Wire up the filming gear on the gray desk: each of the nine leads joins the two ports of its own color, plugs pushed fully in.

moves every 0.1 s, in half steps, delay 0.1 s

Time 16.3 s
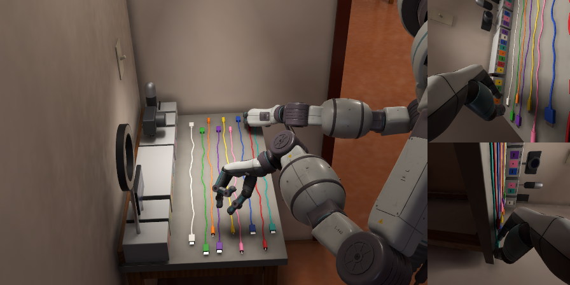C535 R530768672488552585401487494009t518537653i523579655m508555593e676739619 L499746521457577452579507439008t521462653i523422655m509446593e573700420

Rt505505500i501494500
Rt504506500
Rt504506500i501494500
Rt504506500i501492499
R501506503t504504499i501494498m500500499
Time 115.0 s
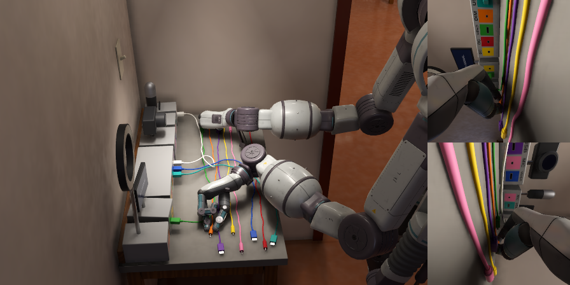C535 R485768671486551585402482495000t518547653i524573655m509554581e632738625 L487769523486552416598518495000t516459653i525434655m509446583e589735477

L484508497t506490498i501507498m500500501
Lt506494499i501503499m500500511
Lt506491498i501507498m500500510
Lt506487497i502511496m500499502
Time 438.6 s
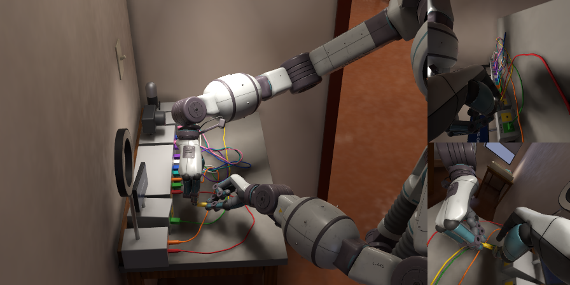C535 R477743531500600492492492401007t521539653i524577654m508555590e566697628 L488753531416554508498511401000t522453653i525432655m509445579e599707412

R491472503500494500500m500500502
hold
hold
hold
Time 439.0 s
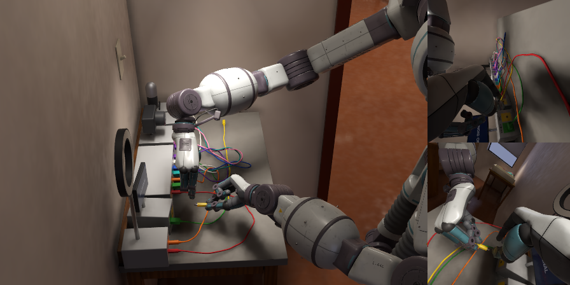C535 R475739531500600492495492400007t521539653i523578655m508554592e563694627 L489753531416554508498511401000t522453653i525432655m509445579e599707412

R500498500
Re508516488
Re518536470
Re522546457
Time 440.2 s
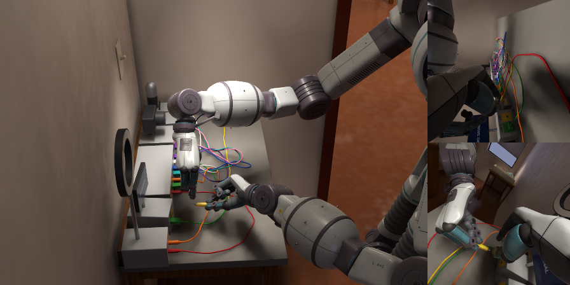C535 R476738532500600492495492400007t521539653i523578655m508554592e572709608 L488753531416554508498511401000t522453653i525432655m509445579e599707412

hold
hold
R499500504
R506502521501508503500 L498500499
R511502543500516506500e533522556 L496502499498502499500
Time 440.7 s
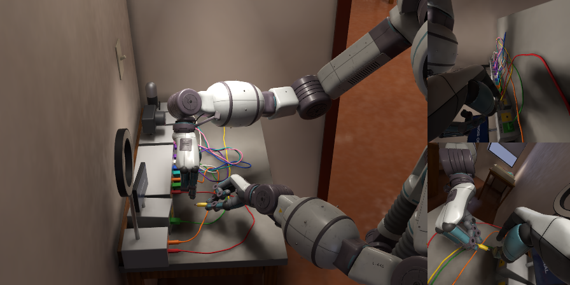C535 R476739532500600492495492400007t521539653i523578655m508554592e572709608 L488753531416554508498511401000t522453653i525432655m509445579e599707412

R521506574499524510500e546518607 L494504500
R524506596500530515500e563518627 L493504502496502499500
R528506603500534515500e581526609 L493504502496504501500
R531510602500534515500 L492506500496504499500
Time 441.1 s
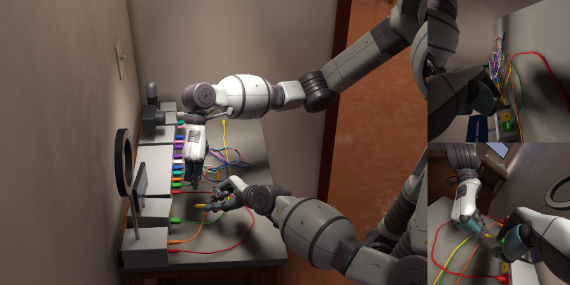C535 R479739546491599493479492403007t521539653i523578655m508554592e581713627 L487754531417555508496509400000t522453653i525432655m509445579e596705411

R526508598502536513500 L490508497496504499500
R520508596504536514500 L487506496496504499500
R516510597506534514500 L488510498494504498500
R515510599506534514500 L487508500494504498500
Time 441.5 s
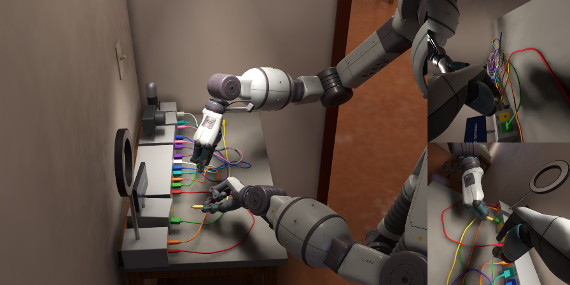C535 R484741567480598498455489411007t521539653i523578655m508554592e600719643 L485755531417555509493506400000t522453653i525432655m509445579e592702410

R515510599507534513500 L487508500494506498500
R516510597508536513500e574518525 L488508498496506499500
R518508596510536514500e572520516 L487508496496504499500
R519510594511534512500e570518511 L489510496494504498500
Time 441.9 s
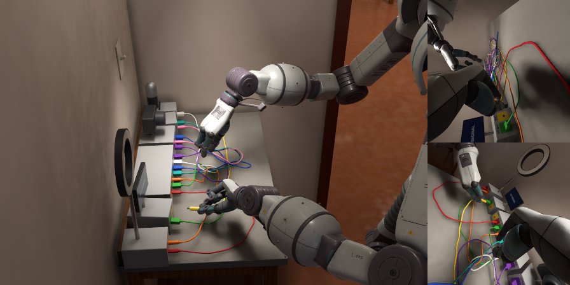C535 R487743589471595509435487425007t521539653i523578655m508554592e616723651 L482757531418556510490502401000t522453653i525432655m509445579e586698410

R518508596512534510500 L490506499494504498500
R518508596512536510500e563518495 L489502501496504499500
R521510595512536510500e562528476 L490506499496504499500
R519510594513536511500e555528473 L490506499
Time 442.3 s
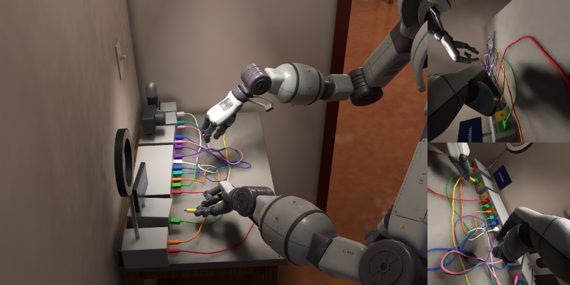C535 R491745613468591525417486446007t521539653i523578655m508554592e634728651 L480759530419558510487499401000t522453653i525432655m509445579e580693410

R517508591514536509500e545522476 L490504499498502499500
R517508593515536507500 L489504501498502499500
R516506595517536507500 L487500500497502501500
R516510595515536505500 L491506501
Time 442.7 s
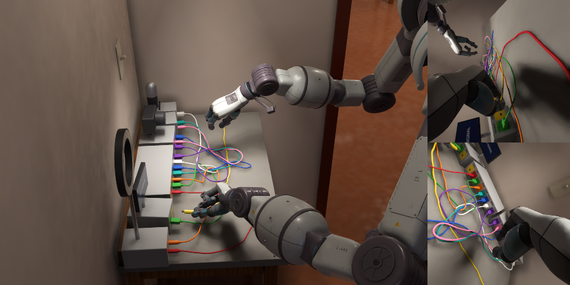C535 R495746631470587539408484465007t521539653i523578655m508554592e641730648 L478759530419558510485497401000t522453653i525432655m509445579e577692410

R517512593515536505500 L491504501
R513510592515536505500 L491502501
R515516593516536503500 L492506500
R514514590516534501500 L489506501
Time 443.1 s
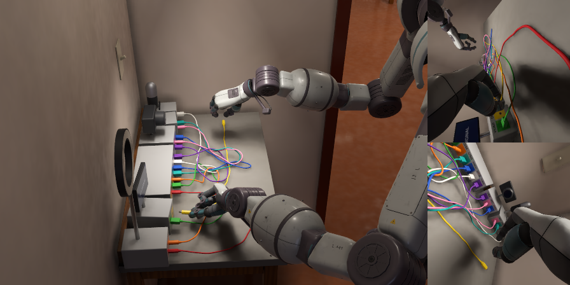C535 R499748655481581555402482491007t521539653i523578655m508554592e645734642 L476760530419558510485497401000t522453653i525432655m509445579e575692411

R511512573515528500500 L489506501
R505510552510522501500 L491504501
R502506526506512500500
L500502500
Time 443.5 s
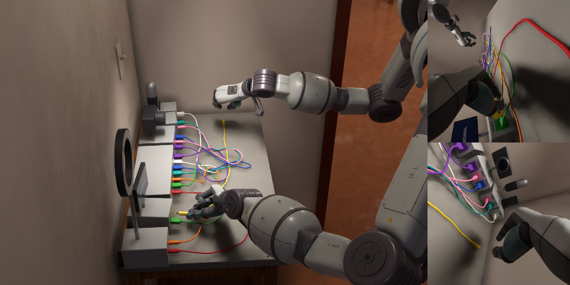C535 R501749669490576564402482507007t521539653i523578655m508554592e644735639 L474761530419558510485497401000t522453653i525432655m509445579e574691412

hold
hold
L494500498t500488496i501512496
L488500498t501487496
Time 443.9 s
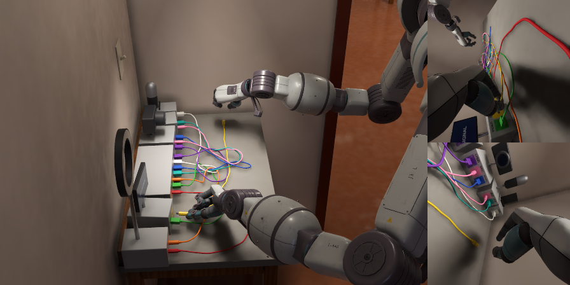C535 R502749670492575565402482509007t521539653i523578655m508554592e644735638 L474761530419558510485497401000t522453653i525432655m509445579e574692412

L486502498i502513496
L487502500
L489498501
L491498501
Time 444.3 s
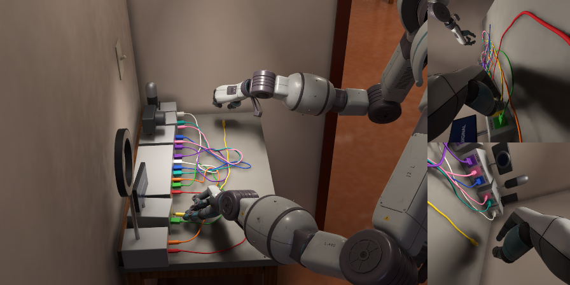C535 R502750670492575565402482509007t521539653i523578655m508554592e644735638 L471762530419558510485497401000t522453653i525432655m509445579e571690413

R499500502
L494500500
hold
hold
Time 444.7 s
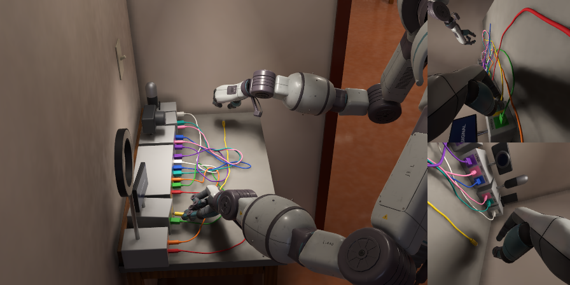C535 R502749670492575565402482509007t521539653i523578655m508554592e644735638 L471762530419558510485497401000t522453653i525432655m509445579e571690413

L493498502t501484495i502515495
L491498503t502479493i503519492
L488498505500498500500t502478492i503520491
L486500504500496500500
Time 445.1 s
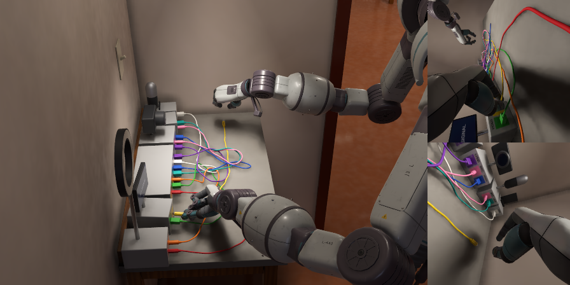C535 R502749670492575565402482509007t521539653i523578655m508554592e644735638 L470761531419558510485497401000t522453654i525433655m509445579e571690413

L489500503
L489500501i504521492
hold
hold
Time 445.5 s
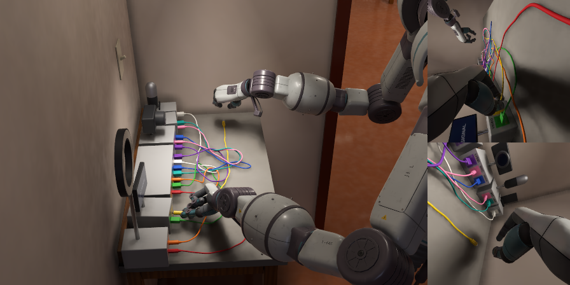C535 R502749670492575565402482509007t521539653i523578655m508554592e644735638 L470761531419558509487497401000t522452653i525432655m509445579e571692414

hold
L491500503500496500500
L489500507500492500500
L488502511499490502500
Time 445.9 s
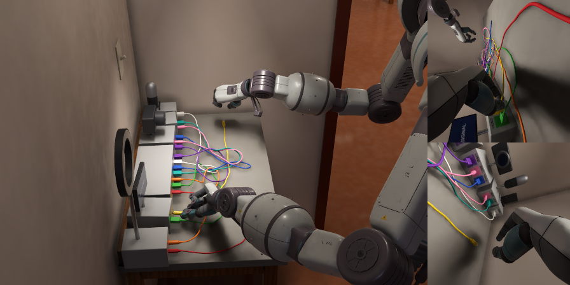C535 R502749670492575565402482509007t521539653i523578655m508554592e644735638 L469761532419558508488497401000t523452653i527432655m509445579e571693415

L488500511499488502500
L488500511499488502500
L488500511499490502500
L487500507499494502500
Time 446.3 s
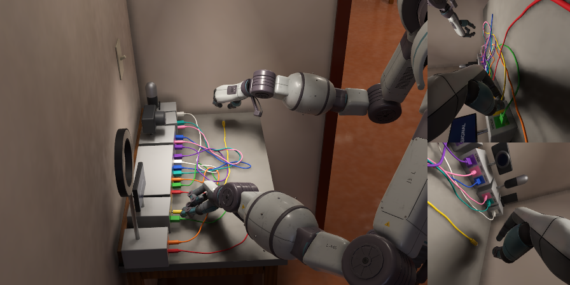C535 R502749670492575565402482509007t521539653i523578655m508554592e644735638 L469761534419558502495497400000t523452653i527432655m509445579e576701419

L487500502500496500500
hold
hold
hold
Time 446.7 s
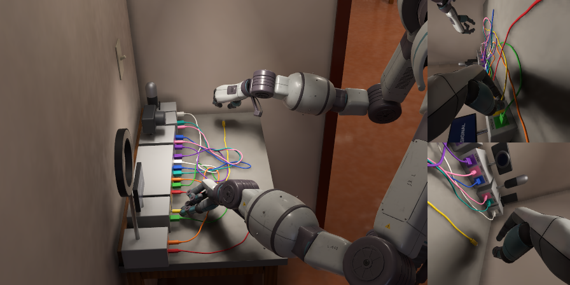C535 R502749670492575565402482509007t521539653i523578655m508554592e644735638 L468761535419559499499497400000t523452653i527432655m509445579e577703421

L486500498t502471488i503528487
L484500499t502469487i503530486
L480498498
L476498497
hold
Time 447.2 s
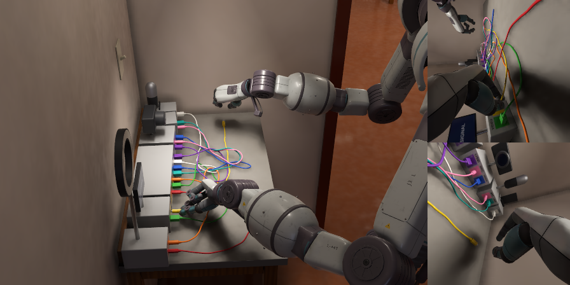C535 R502749670492575565402482509007t521539653i523578655m508554592e644735638 L468761535419559499499497400000t522452653i526432655m509445579e576703422

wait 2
R498502499
Lt503467485i505533484
L482504498t503466485i505534483
L478504497t504465484
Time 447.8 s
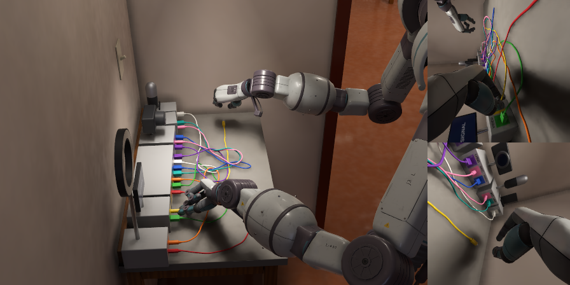C535 R502749670492575565402482509007t521539653i523578655m508554592e644735638 L467761535419559499499497400000t522452653i526432655m509445579e576703422

hold
hold
hold
L486502498t503468486i505532485m500500501
L494500500t501481493i502519492m500501506
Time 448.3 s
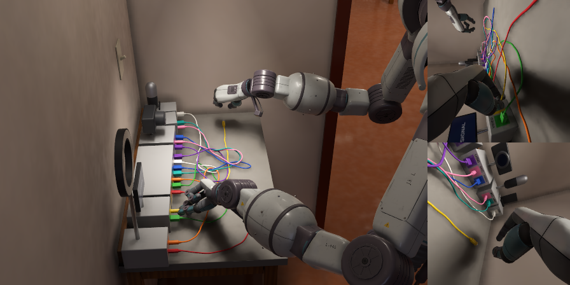C535 R502749670492575565402482509007t521539653i523578655m508554592e644735638 L467761535419559499498497400000t522451653i526432655m509445579e575703422

L497500501t500498498i500502498m500500507
L499500502500500500500t500501500i500499500m500502510
L506500502t500505500i500495500m500500509
L513498504i499496500
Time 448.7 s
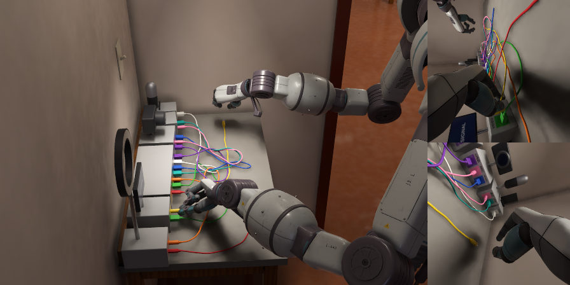C535 R501750670492575565402482509007t521539653i523578655m508554592e644735638 L467761535419559499499497400000t521453653i525431655m509446587e576703422

L520494504t500506500i499495500
R500500500 L520488502t500502500i499498500
R499504496504498499500 L515486500t500501500i500498500
R499512491508498500500 L510484501t500501500
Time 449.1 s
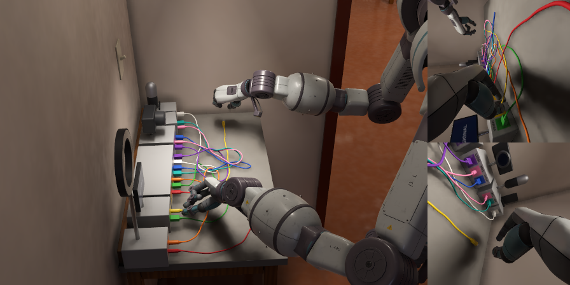C535 R502750670492575565402482508007t521539653i523578655m508554592e644735638 L471760535419559499499497400003t521459653i524426655m509445593e579704420

R497520489513496500500 L513480500
R498524485517494499500 L516472501501500498500i500499500
R499524483517494499500 L516468503500498492500
R499526483517494499500 L512468508501496484500
